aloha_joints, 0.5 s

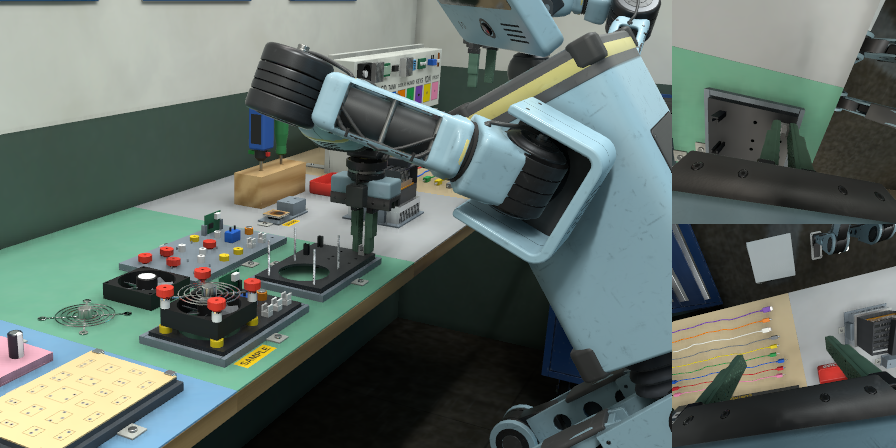R joints 45 126 4 102 128 -96 12, 376 -480 273, 0 0 -100, 0 100 0, 110. L joints 147 31 -111 129 -79 72 2, 379 107 37, -1 0 -100, -100 0 1, 11. Torso joints 296. Base. Camera -185 1335 470, 43 -86 -28, -89 -46 4
[2.568, 0.546, -1.936, 2.247, -1.379, 1.248, 0.032, 0.10, 0.786, 2.198, 0.061, 1.787, 2.235, -1.679, 0.211, 1.00, 0.296, 0.000, 0.000, 0.000]

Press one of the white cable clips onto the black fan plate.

[2.561, 0.544, -1.941, 2.247, -1.390, 1.244, 0.036, 0.19, 0.785, 2.197, 0.061, 1.787, 2.235, -1.678, 0.211, 1.00, 0.296, 0.000, 0.000, 0.000]
